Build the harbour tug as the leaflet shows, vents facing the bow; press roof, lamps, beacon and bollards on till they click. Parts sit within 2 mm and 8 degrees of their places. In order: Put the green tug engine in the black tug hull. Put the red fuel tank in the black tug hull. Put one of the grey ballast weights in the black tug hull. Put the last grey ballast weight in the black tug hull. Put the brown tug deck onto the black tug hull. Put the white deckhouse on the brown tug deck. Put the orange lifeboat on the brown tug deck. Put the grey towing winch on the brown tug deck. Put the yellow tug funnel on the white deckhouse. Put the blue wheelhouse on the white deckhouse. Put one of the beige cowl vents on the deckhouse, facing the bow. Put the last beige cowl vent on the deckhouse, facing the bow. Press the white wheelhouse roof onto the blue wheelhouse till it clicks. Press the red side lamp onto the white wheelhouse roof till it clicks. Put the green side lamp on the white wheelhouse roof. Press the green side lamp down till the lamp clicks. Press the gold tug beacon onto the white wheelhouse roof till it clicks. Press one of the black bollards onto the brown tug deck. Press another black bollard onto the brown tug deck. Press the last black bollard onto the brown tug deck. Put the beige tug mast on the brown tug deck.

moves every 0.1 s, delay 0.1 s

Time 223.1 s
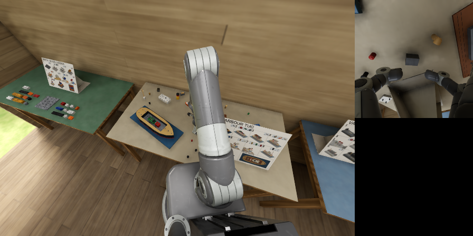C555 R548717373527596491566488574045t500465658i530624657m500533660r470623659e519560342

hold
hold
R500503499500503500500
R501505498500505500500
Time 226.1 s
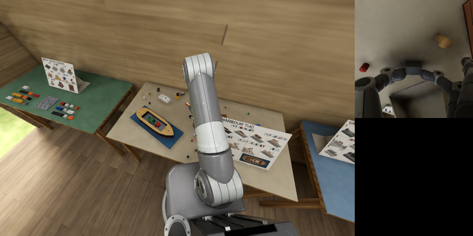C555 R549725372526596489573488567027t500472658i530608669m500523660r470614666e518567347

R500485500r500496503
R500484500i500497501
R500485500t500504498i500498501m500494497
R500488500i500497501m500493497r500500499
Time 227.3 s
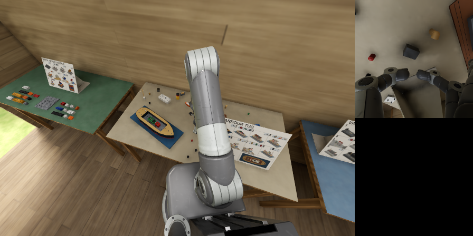C555 R549716373526596489573488567013t500479658i530621660m500516660r470622659e519559342

R496486504500496500500t500487501m500515500
R494487505500489501500t500485502m500515500
R494489505501480502500
R496493503501471503500
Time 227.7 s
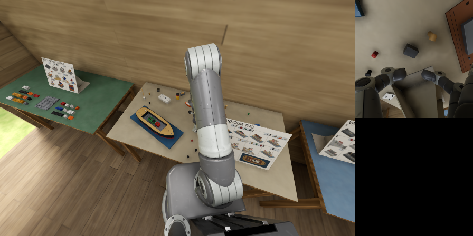C555 R547711374527596491567488573035t500470659i530625657m500529660r470625657e519555339

R496495502500466504500t500497500
R497496502500464504500t500499499
R497498502500464504500
R497499502499463504500
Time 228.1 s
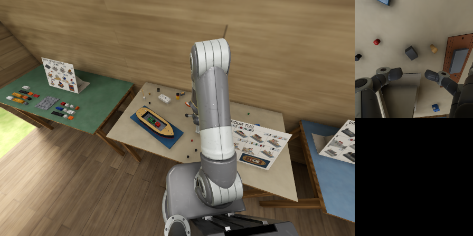C555 R546708376522597504525490596046t500464659i530625657m500533660r470625657e523550335

R498501502499463504500
R499503501499464504500
R500505500498464503500
R500505500497464503500
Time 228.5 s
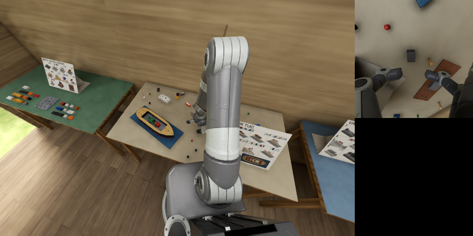C555 R544709377512598513469491595046t500464658i530625657m500533660r470625657e534548334

R501505500497464503500
R502505500497464502500
R501505500496464502500
R500505501496464502500
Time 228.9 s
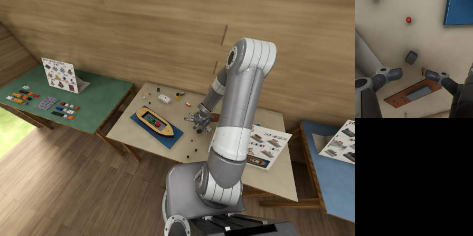C555 R544711377502599512423494563046t500464658i530625657m500533660r470625657e552550334

R501506500496464501500
R501506500496464500500
R500506500496465500500
R500506500497468499500
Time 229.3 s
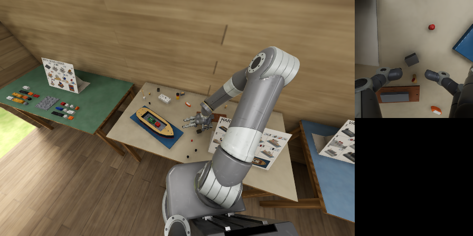C555 R544713377496600505401496513046t500464658i530625657m500533660r470625657e571557333

R501507499498474499500e514513504
R500508499498482499500
R501507499499490500500
R500503500500496500500
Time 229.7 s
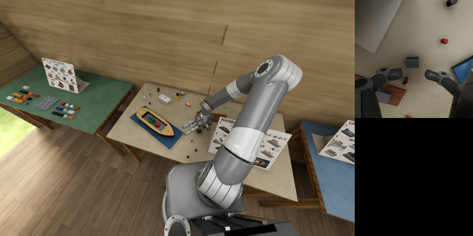C555 R545717376497600499404496473046t500464658i530625657m500533660r470625657e578564335

hold
hold
R500501500
R501506500500501500500
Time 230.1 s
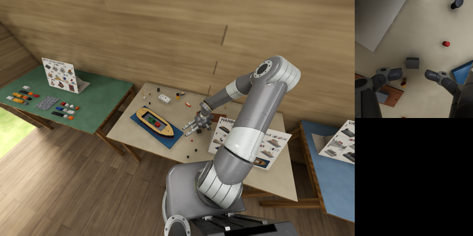C555 R545718376497600499405496469046t500464658i530625657m500533660r470625657e578564335

R501511499
R500513499
R500513500
R500512500
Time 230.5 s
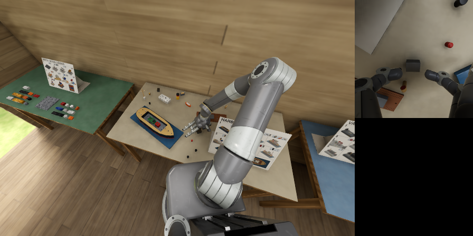C555 R545722376497600499405496470046t500464658i530625657m500533660r470625657e577567338

R500511500
R500508500
R500505500
hold
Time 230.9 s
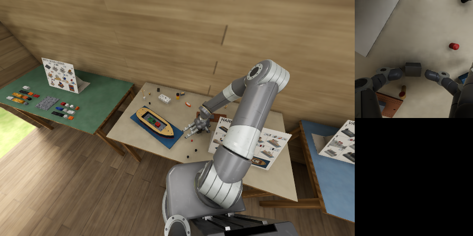C555 R545727376497600499405496470046t500464658i530625657m500533660r470625657e576570340

hold
hold
Rt500507500m500491500
Rt500511500m500488500
Rm500488500
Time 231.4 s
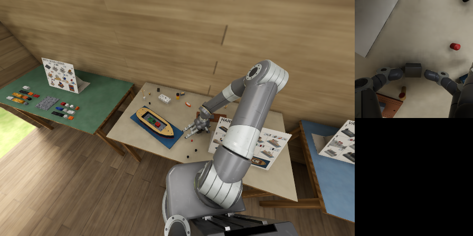C555 R545727376497600499405496470039t500467659i530625657m500530660r470625657e576571341

Rt500512499m500489499
Rt500499498m500498498
Rt500500497i500497502m500495496r500497502
Ri500495504r500495504
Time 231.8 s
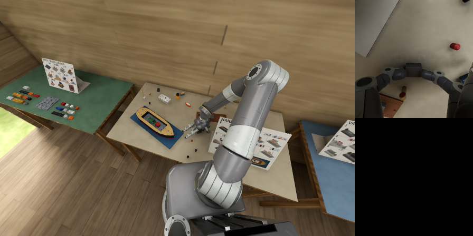C555 R545727376497600499405496470029t500472659i530625657m500524661r470625657e576570341

Rt500503498i500494505m500494498r500495504
Ri500492506r500492506
Rt500503500i500492506r500492506
R500498500i500493505r500492506
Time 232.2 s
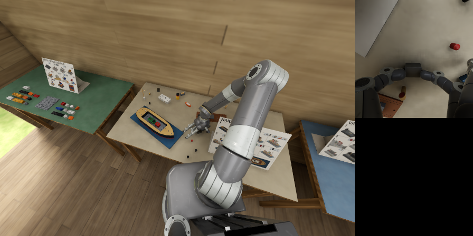C555 R545727376497600499405496470028t500471657i530617663m500523659r470617663e576571341

R500494500
R500490500t500504499i500497502m500494498r500497502
R500487500t500505498i500496503m500493498r500496502
R500484500i500494504m500493497r500495503
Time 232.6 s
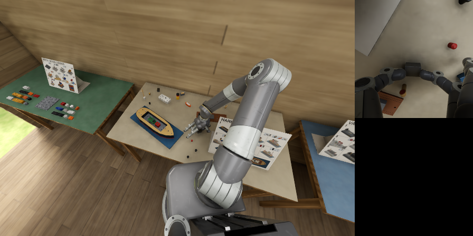C555 R545724376497600499405496470027t500471658i530611667m500522660r470611668e576569339

R500484500t500506498i500493504m500491497r500494504
R500486499i500494503m500490496r500494504
R500488500t500507497i500494503m500489495r500493504
Rt500508497i500493503
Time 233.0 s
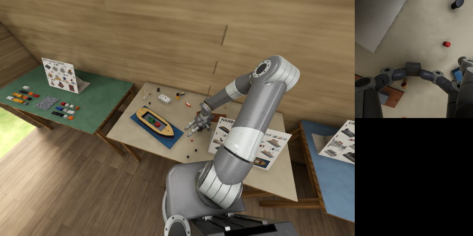C555 R545717376497600499405497470027t500471659i530604672m500522661r470604672e577564336

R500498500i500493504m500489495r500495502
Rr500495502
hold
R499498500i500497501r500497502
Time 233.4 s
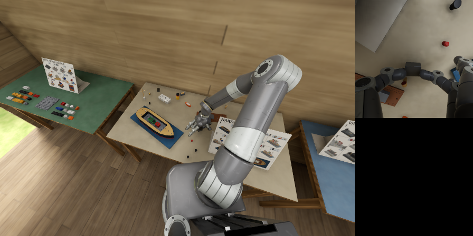C555 R545717376497600499405496470027t500472659i530597675m500522661r470597675e577563335

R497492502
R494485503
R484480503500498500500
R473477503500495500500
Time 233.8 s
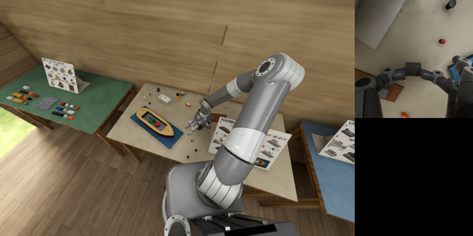C555 R543712377497600499405496470025t500473659i530594676m500521660r470595676e577561333

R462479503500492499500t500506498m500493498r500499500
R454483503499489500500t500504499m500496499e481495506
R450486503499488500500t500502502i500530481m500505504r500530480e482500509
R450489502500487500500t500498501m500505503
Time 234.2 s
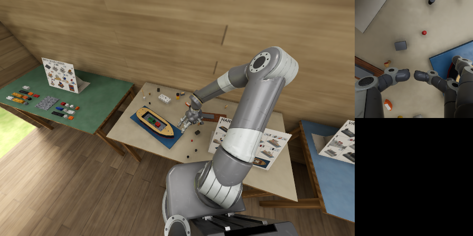C555 R525703378497600498410497457006t500480656i530595676m500510656r470595676e570557333

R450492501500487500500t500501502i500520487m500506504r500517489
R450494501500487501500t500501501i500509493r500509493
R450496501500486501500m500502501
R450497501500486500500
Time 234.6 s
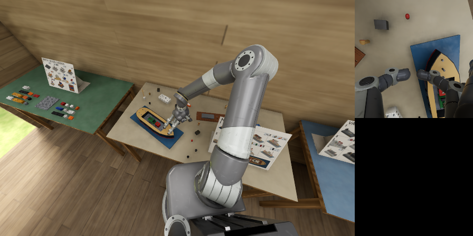C555 R503700379497600498421496439011t500481658i530623658m500516660r470622659e559558339

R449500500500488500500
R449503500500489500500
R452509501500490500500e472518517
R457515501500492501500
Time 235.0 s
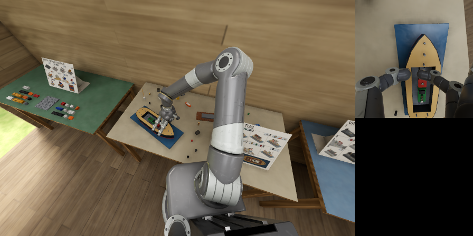C555 R481701379498600497433497426012t500481658i530625657m500517660r470625657e546562345

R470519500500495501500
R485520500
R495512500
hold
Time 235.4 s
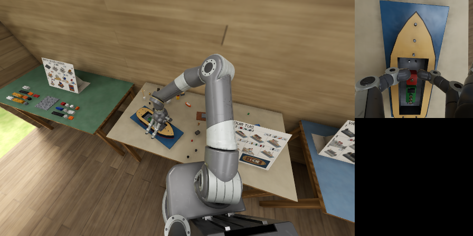C555 R469709379498600496438496422012t500481658i530625657m500517660r470625657e536571351

hold
R500500500
R501500500t500496500m500504500
R504495500501501500500t500488500m500512500
R509490499501503500500t500483500m500516500
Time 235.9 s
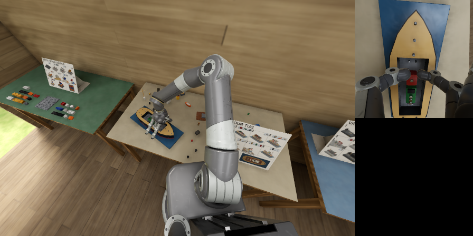C555 R469709379498600497438496422013t500481658i530625657m500517660r470625657e536572352

R515490498500509500500
R520493499500517500500
R525496499499524500500
R527498498499529500500
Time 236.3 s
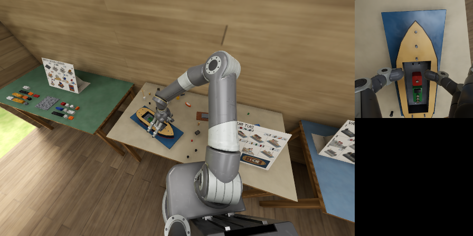C555 R475705379498600498427497432043t500466658i530625657m500532660r470625657e540567349

R528500498500532500500e511489491
R526500498500534500500e509489491
R524500498500535500500e505489491
R523501498500535499500e502490491
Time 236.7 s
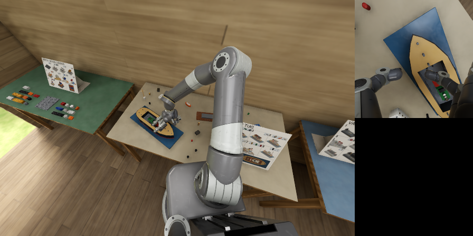C555 R487705378497600499404496474046t500464658i530625657m500533660r470625657e545561344

R522502499500534499500e501491492
R522502499500534500500e500491493
R522502498500535500500
R521502498500535500500
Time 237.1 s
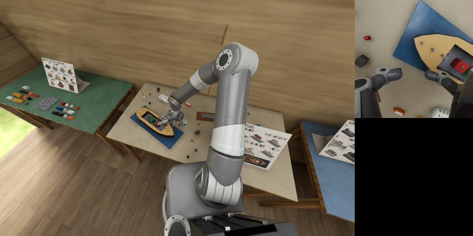C555 R497705377497600501404497527046t500464658i530625657m500533660r470625657e545556341

R520502498500535500500
R521502498499535500500
R521502499499535500500
R521503499500535500500
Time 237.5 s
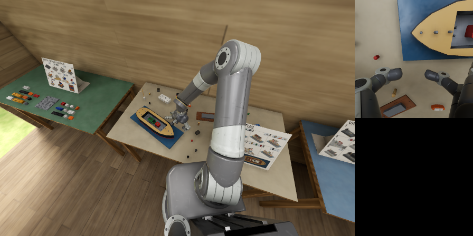C555 R506706377498600502432497573046t500464658i530625657m500533660r470625657e544553338

R520503498500535499500
R520503498500534499500
R521503499500534500500
R523504499500535500500
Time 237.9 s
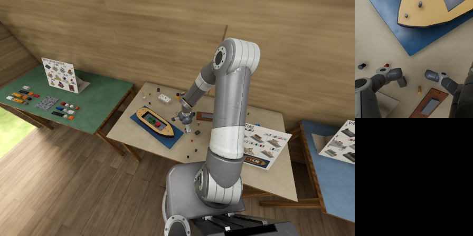C555 R516708376499600503480497598046t500464658i530625657m500533660r470625657e541551336

R524504498500534500500
R523505498500534500500
R525505498500534500500e503502501
R527507499500532500500e505503502
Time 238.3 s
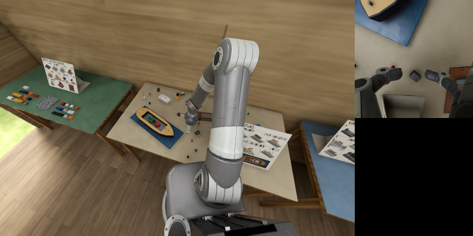C555 R526710375500600502533498594046t500464658i530625657m500533660r470625657e540550336

R527509499500529500500e505505504
R525511498500525499500e505507506
R521513498500515499500e506509508
R516515499500506500500e506510509
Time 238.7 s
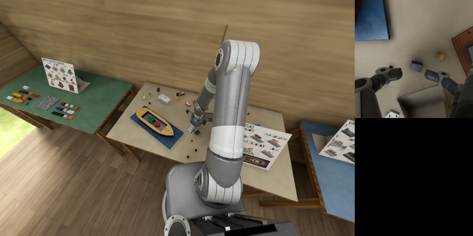C555 R537714375502600502572498570046t500464658i530625657m500533660r470625657e543553338

R509510499
R502503500
hold
hold
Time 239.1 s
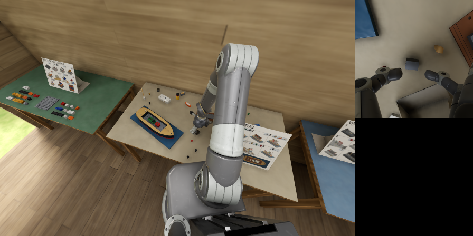C555 R542718374502600501576498566046t500464658i530625657m500533660r470625657e545556340

R500502499500502500500
R500505498500505500500
R500508497500505500500
R500509498500505500500
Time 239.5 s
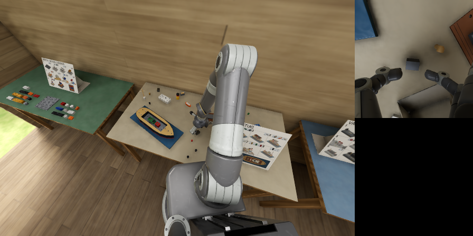C555 R542719374502600501578498563046t500464658i530625657m500533660r470625657e544556341

R500510499500504500500
R500511499
R499511500501501500500
R500509501
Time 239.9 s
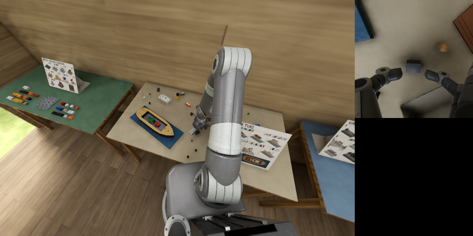C555 R542723373502600501581498559046t500464658i530625657m500533660r470625657e543560344

R500507500
R500504500
R500502500
hold
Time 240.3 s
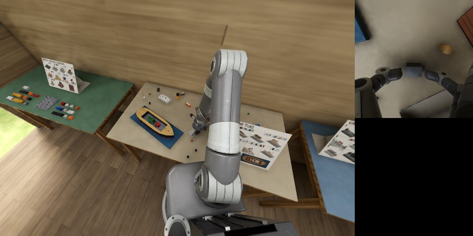C555 R542727373502600502581498558046t500464658i530625657m500533660r470625657e542562346

hold
hold
Rt500507500m500491500
Rt500511500m500488500
Rm500488500
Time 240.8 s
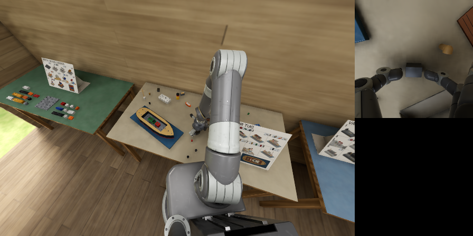C555 R542727373502600502581497558039t500466658i530625657m500529660r470625657e542562346

Rt500512500
Rt500498500m500498499
Rt500500498i500498502m500494496r500498502
Ri500496504r500495504
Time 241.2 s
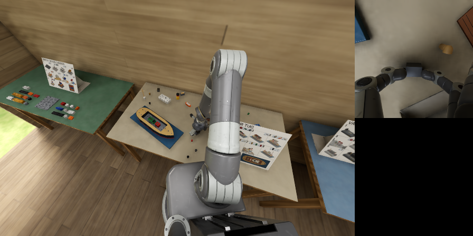C555 R542726373502600502581497558029t500472659i530625657m500525661r470625657e542562346

Rt500502498i500494505m500493497r500494505
Rt500503499i500495504m500495499r500495504
Ri500496503r500494505
Ri500495504m500494499r500493505
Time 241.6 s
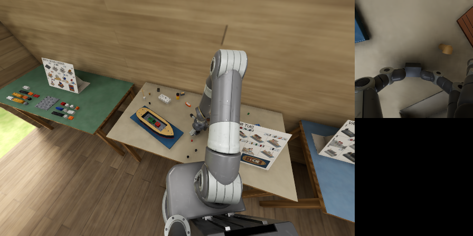C555 R542727374502600502581497558028t500471657i530618662m500523659r470619662e542562346

Ri500494505
hold
Ri500497502r500495503
R500500500i500501499r500495503
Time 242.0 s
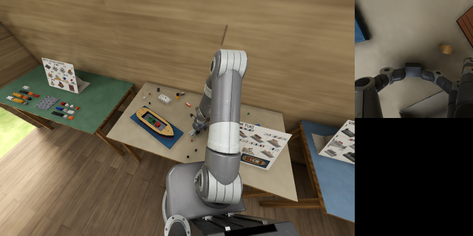C555 R542727374502600502581497558028t500471658i530613667m500522660r470612667e542562346

R500499500
R500498500t500504499i500504497m500494498r500497502
R500495500t500506498i500503498m500492497r500497502
R500490500i500502499m500491497r500496503
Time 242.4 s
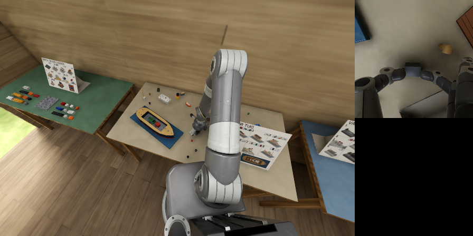C555 R542726373502600502581497558027t500471658i530611668m500522660r470607670e542562345

R500486500t500507497i500501499m500490496r500495503
R500485500t500507497i500499501m500489495r500495503
R500485500t500508497i500497502r500496502
R500487499i500495503r500496502
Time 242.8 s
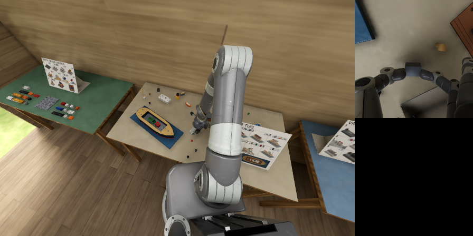C555 R542720373502600502581497558027t500472658i530611668m500522661r470602673e543558342

R500489500
R500493500i500496502m500488494r500496502
Ri500495503r500496502
R500499500
